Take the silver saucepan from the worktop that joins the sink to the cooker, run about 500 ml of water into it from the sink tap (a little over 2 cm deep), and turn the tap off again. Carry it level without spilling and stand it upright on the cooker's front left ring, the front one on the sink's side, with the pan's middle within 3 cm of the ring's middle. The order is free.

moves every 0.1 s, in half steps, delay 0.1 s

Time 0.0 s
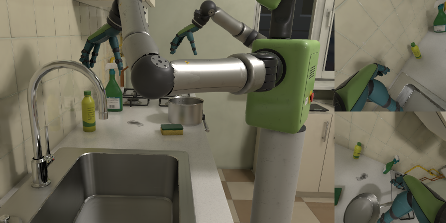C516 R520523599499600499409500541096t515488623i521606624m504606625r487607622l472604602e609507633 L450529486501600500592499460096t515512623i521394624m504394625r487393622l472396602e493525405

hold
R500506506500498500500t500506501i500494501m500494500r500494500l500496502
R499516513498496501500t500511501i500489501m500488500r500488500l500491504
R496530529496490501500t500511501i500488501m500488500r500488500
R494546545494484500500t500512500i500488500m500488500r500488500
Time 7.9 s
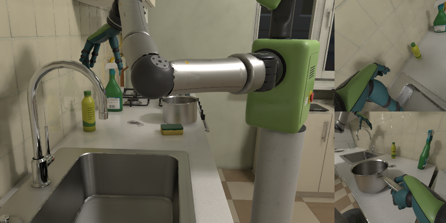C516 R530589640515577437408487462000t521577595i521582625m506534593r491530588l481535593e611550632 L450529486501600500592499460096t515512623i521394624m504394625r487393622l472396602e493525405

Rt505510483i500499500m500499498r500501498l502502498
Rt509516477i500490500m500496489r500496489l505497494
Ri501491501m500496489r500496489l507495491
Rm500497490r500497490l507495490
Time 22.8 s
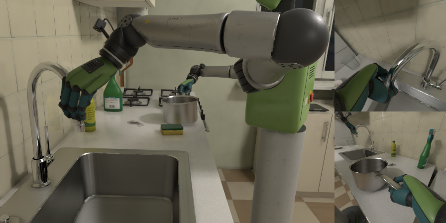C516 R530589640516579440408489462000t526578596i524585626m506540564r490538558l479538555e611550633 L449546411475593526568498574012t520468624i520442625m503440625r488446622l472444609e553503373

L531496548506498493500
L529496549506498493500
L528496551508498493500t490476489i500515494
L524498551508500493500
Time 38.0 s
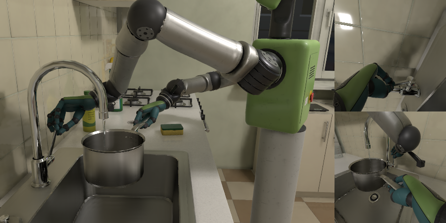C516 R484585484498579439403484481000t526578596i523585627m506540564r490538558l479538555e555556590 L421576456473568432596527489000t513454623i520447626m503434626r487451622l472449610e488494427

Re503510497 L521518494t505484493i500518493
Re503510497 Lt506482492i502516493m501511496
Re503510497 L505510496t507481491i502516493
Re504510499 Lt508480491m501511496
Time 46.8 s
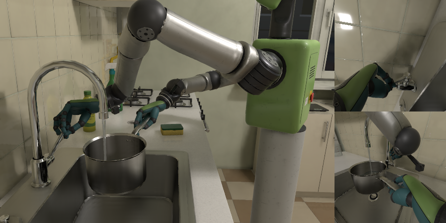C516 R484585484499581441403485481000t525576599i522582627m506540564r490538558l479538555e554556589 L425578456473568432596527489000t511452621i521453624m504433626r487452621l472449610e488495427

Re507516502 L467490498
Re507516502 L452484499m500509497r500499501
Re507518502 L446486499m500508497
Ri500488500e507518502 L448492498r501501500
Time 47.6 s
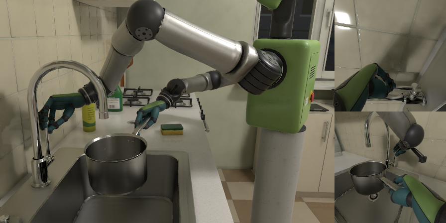C516 R484585484499581441403485481000t524576600i522582627m506540564r490538558l479538555e554556589 L412574457474569432596525489000t512455623i522455624m504438625r487449622l472449610e487495431

Ri499485499e507518502 Lt506479490
Re507518502
Re507518502
Re507518502
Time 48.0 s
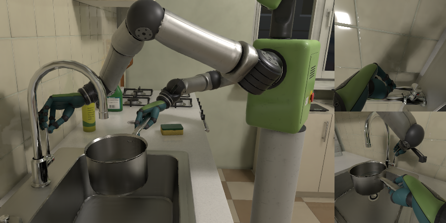C516 R484585484499581441403485481000t524575600i522581627m506540564r490538558l479538555e554556589 L412574457474569432596526490000t512456623i521457623m504439625r487449622l472449610e487495431

R501494508488500507500e512520508 L492504495t505487494i499501499m500502498r500497500l499496500
R506492517488502507500e520522518 L495504493t504507500i501486503m500493500r498485501l498484501
R515488533486506508500e529526532 L498504494t503525502i501469503m500487500r500477500l499476500
R524484546484508508500e542530544 L500504494t504530502i500469502m500485500l501478499
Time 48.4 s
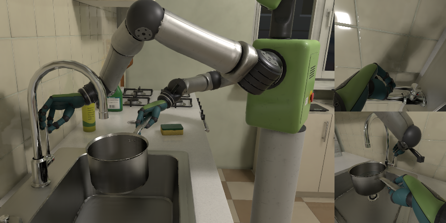C516 R485585486498580441403484482000t524575600i522581627m506540564r490538558l479538555e555556591 L412574457474569432596526489000t512458622i521451624m504435625r486440623l471438611e487495430

R536476566482510509500m499501499e556534558 Lt502525501i499483500m500490500r502487498
R543474580482512509500e571536567 L505498502t500510500i499492499r501493499l501494499
R548476593482514509500e585536571 L506490511t500502500
R552478602484518508500e598536572 L507480519t500499500
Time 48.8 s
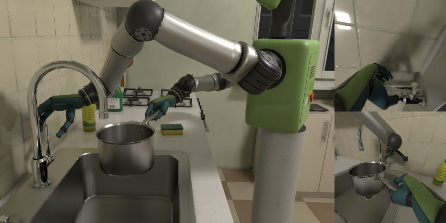C516 R492581501490578438402480491000t524575600i522580627m505541563r490538558l479538555e565559603 L412575456474569432596526489047t515486624i521424625m504422625r487423622l472421609e487495430

R554480608486522508500m501499501e605532567 L514464536
R555484610486526508500m502499501e609526561 L520452548t500499500
R553486612488528507500m502499502e613520555 L523444555
R552486609489526506500e612514547 L521446554
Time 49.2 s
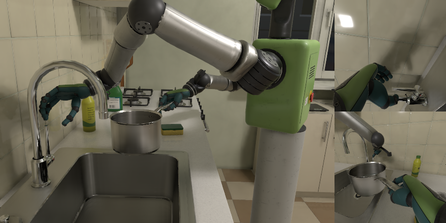C516 R502579521479576438402479507000t524575600i522580627m506540564r490538558l479538555e586563618 L414568463474569432596526489047t515485624i521423625m504422625r487422622l472420609e488491433

R551486607490526508500 L516456543
R552488609492528507500m499500499 L514468531e502492512
R548488610492530507500i499486499 L508482514e498502501
R545488611492530507500 L501494504e497504499
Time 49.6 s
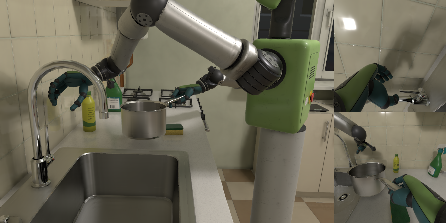C516 R513577545467575443406479527000t524574601i522580627m507540565r490538558l479538555e609562628 L418558472474568432596526489047t515484624i521423625m504422625r487422622l472420609e489486437

R539490614492530507500m499501499 L500500500
R535490615492530507500
R530490613493530509500
R528490618495530510500i500486499e592460499
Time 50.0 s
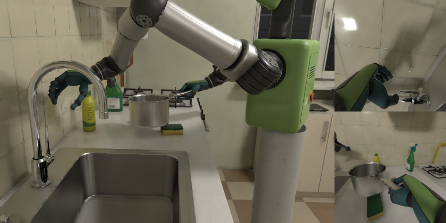C516 R523576572455576453415481550000t524574601i521580627m505540564r490538558l479538555e633556632 L418558473474569432596526489047t515484624i521423625m504422625r487422622l472420609e489487437

R526492619495530510500m501500500e582456497
R525492617495530510500e574462493
R527490616495530510500m502500500e569464489
R527490616497530510500e560464488
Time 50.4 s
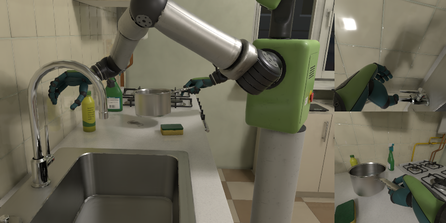C516 R528575595447576462427481565000t524574601i522580627m506540564r490538558l479538555e650546632 L418558473474569432596526489047t515484624i521423625m504422625r487422622l472420609e489487437

R530490619498532511500m500499500e555464488
R531490616498532511500m499500500e548466486
R535488615500530511500m497500499e544466486
R537488614500528511500e537468486
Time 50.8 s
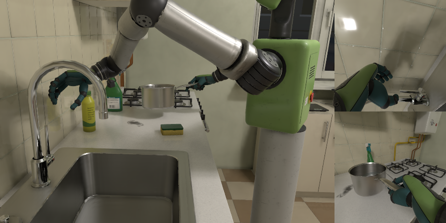C516 R534575620441576475443482580000t524574601i522580627m506540564r490538558l479538555e661539630 L418558473474569432596526489047t515484624i521423625m504422625r487422622l472420609e489487437

R540488615500528511500m498501499e534470487
R540486615502530510500m501500500e528474489
R539486614502530510500e520478490
R538488612502528510500e514482492
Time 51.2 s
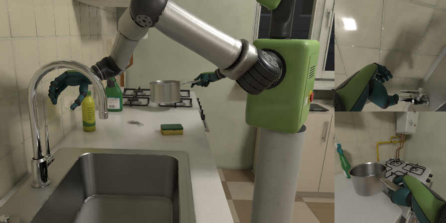C516 R544574647438577489463483591000t524574601i522580627m504540563r490538558l479538555e668533627 L418558473474569432596526489047t515484624i521423625m504422625r487422622l472420609e489487437

R536488611504526509500e509488496
R535488602505526509500e506492498
R530490589506522511500e502494499
R523494571504518511500m501501501e500496500
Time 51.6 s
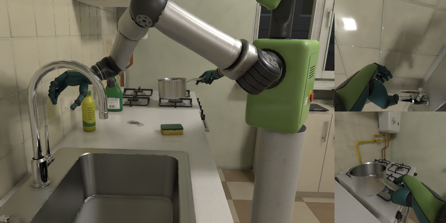C516 R551574668438578499478484596000t524574601i522580627m505540564r490538558l479538555e669531626 L418558473474569432596526489047t515484624i521423625m504422625r487422622l472420609e489487437

R517502556504512511500
R514512544506508511500
R512514532
R507510523m499499499
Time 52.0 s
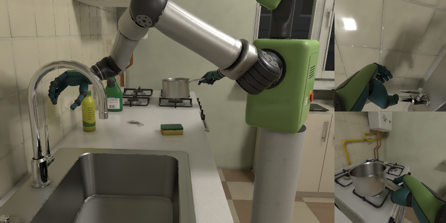C516 R555577681438579504488485598000t524574601i522580627m506541565r490538558l479538555e668532627 L418558473474568432596526489047t515484624i521423625m504422625r487422622l472420609e489487437

R502500512506502511500m499499498
R503494507511502513500m498499498
R502492506514502514500m500500499
hold
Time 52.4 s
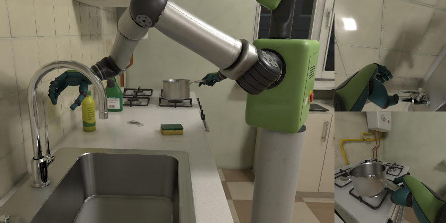C516 R556580683438578506488483598000t524574601i522580627m504540563r490538558l479538555e668533627 L418558473474568432596526489047t515484624i521423625m504422625r487422622l472420609e489487437

R499488503509500514500m501501501
R499488503509500514500m501501502
Rm501501502
Ri499486499m501501502
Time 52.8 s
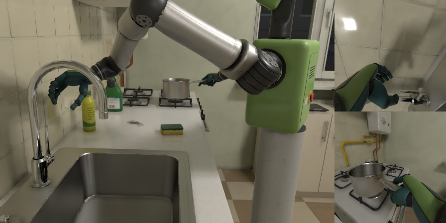C516 R556579683436577508488480597000t524574601i522579627m506540564r490538558l479538555e668532627 L418558473474568432596526489047t515484624i521423625m504422625r487422622l472420609e489487437

Rm500500501
Rm499500499
R500488504509500512500m499499498
R498486507i499485499
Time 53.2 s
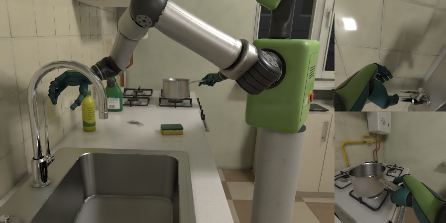C516 R556579683436577508488480597000t524574602i522579627m505541565r490538558l479538555e668532627 L418558473474568432596526489047t515484624i521423625m504422625r487422622l472420609e489487437

R498484507
Rm500500499 L501500497
hold
R500490504506502511500i499484498m501500499
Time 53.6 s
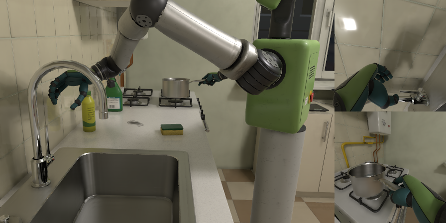C516 R555579684436576509488479597000t524574602i522579628m505540564r490538558l479538555e668532627 L418558473474568432596526489047t515484624i521423625m504422625r487422622l472420609e489487437

Rm501501500
R498492507
R498498511509500512500m500501501
R499506520512500510500
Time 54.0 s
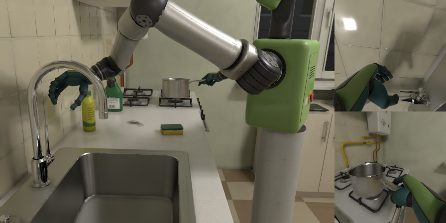C516 R555579684436576509489479597000t524574602i521578627m506540564r490538558l479538555e668533627 L418558473474568432596526489047t515484624i521423625m504422625r487422622l472420609e489487437

R498512524514502510500m499500501
R498514522
R497510514m500500499
R499508509508500510500
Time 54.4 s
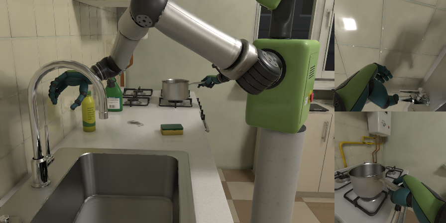C516 R555584688436576512489475596000t524574602i521578627m505540565r490538558l479538555e666535627 L418558473474568432596526489047t515484624i521423625m504422625r487422622l472420609e489487437

R501508504
R501506502i499486499
Rm500499500
hold
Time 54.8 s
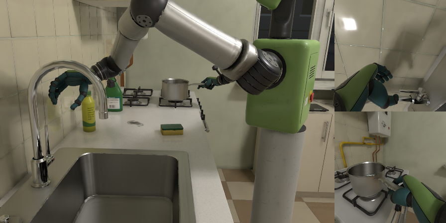C516 R555586689435575514489473596000t525574601i522579627m505541564r490538558l479538555e666536628 L418558473474569432596526489047t515484624i521423625m504422625r487422622l472420609e489487437

hold
R497502503498500494500t504501498i499490498m500497519r500496519l501496514
Rt491452522i499497498m499522555r498517554l498509543
Rt484415520i499503498m499536554r496541558l493542552
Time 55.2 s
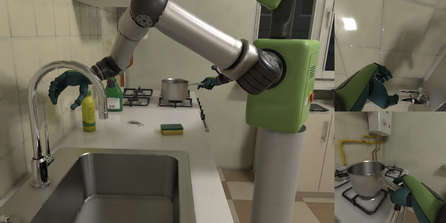C516 R555586689437577513488474596000t526574601i522579627m506538568r491535563l479536558e665537628 L418558473474569432596526489047t515484624i521423625m504422625r487422622l472420609e489487437

Rt483417512i500512499m499543534r497547538l493552536
Rt492454498i500514500m499528510r499531511l497541510
Rt502497499m500520503r500520502l500518499
Rt505512503r500513501
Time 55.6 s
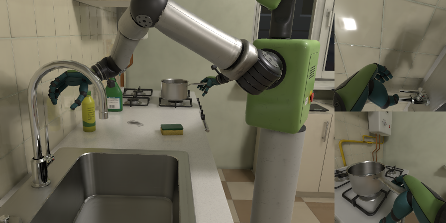C516 R554585689437577513488474596082t510488621i521589626m504581624r487581621l472586610e665537628 L418558473474569432596526489047t515484624i521423625m504422625r487422622l472420609e489487437

Rt504512503m500507501l500505498
hold
Rt500503500
Rl499503499
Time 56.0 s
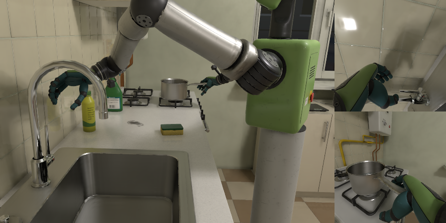C516 R555586689437577513488474596074t515502625i521591626m504591625r487591622l473590609e665537628 L418558473474569432596526489047t515484624i521423625m504422625r487422622l472420609e489487437

hold
hold
hold
R500498500
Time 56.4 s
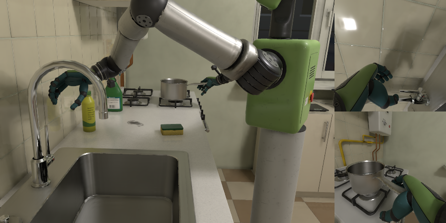C516 R555586689437577513488474596073t515503624i521591626m504591626r487591622l473591608e665537628 L418558473474569432596526489047t515484624i521423625m504422625r487422622l472420609e489487437

R504488499
R506474498501502502500
R509458496
R511448496
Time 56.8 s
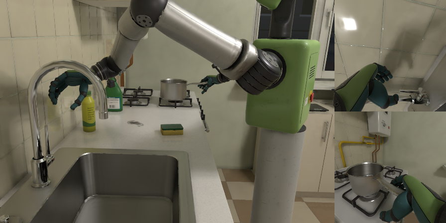C516 R556582689437576513489474596073t515503624i521591626m504591626r487591622l473591608e666535628 L418558473474569432596526489047t515484624i521423625m504422625r487422622l472420609e489487437

R515432494
R518422491
R520418490
R517424494
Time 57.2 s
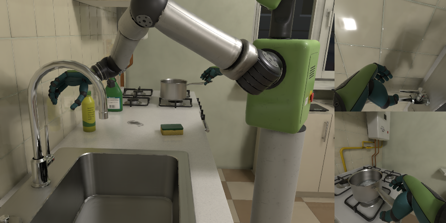C516 R559567687437576514489474596073t515503624i521591626m504591626r487591622l473591608e671530625 L418558473474569432596526489047t515484624i521423625m504422625r487422622l472420609e489487437

R513442495
R509464496
R504482499
hold
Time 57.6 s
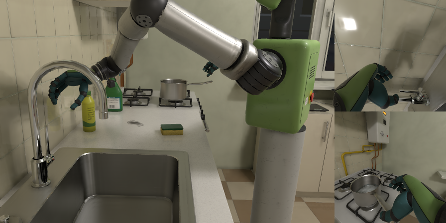C516 R562556686437576513489474596073t515503624i521591626m504591626r487591622l473591608e674525623 L418558473474569432596526489047t515484624i521423625m504422625r487422622l472420609e489487437

hold
hold
hold
R499502498
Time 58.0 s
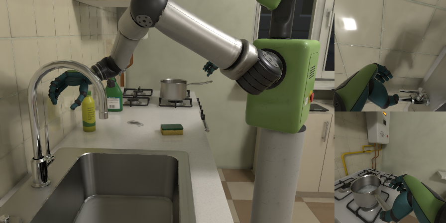C516 R562556686437576513489474596073t515503624i521591626m504591626r487591622l473591608e674525623 L418558473474569432596526489047t515484624i521423625m504422625r487422622l472420609e489487437

R501506497
R503506497
hold
R500500500
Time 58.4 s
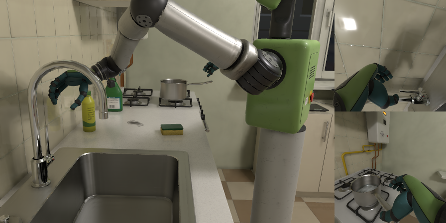C516 R562557685437576513489474596073t515503624i521591626m504591626r487591622l473591608e675525623 L418558473474569432596526489047t515484624i521423625m504422625r487422622l472420609e489487437

hold
hold
hold
hold
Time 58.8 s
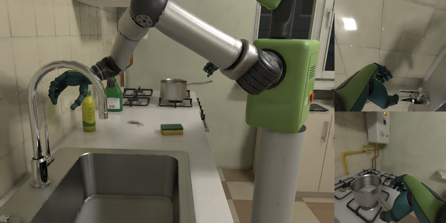C516 R562557685437576513489474596073t515503624i521591626m504591626r487591622l473591608e675525623 L418558473474569432596526489047t515484624i521423625m504422625r487422622l472420609e489487437

hold
hold
hold
hold
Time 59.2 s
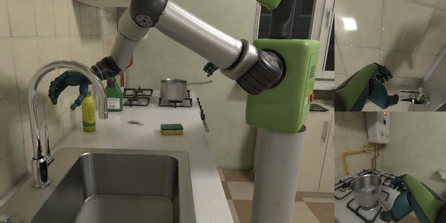C516 R562557685437576513489474596073t515503624i521591626m504591626r487591622l473591608e675525623 L418558473474569432596526489047t515484624i521423625m504422625r487422622l472420609e489487437

hold
hold
hold
hold
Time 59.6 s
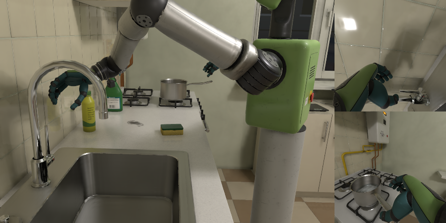C516 R562557685437576513489474596073t515503624i521591626m504591626r487591622l473591608e675525623 L418558473474569432596526489047t515484624i521423625m504422625r487422622l472420609e489487437

hold
hold
